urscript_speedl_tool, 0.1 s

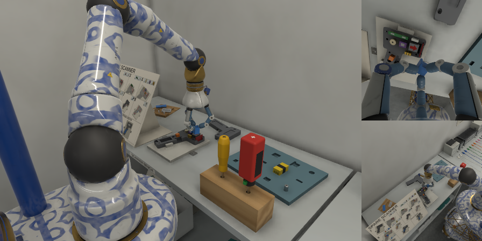R 36 415 836, -1 100 0, 46 1 -89, 19, tips 0 -17 131, 17 8 133, -16 7 133. Base. Camera 1303, -2 42 91, 100 5 0

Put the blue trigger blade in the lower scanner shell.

speedl(in_tool([-0.123, -0.169, 0.014, -0.01, -0.02, 0.08]), a=5)
rq_move(247)
set_thumb([0.000, 0.000, 0.000])
set_index([0.011, 0.007, 0.000])
set_middle([0.000, 0.000, 0.000])
set_base([0.000, 0.000, 0.00])
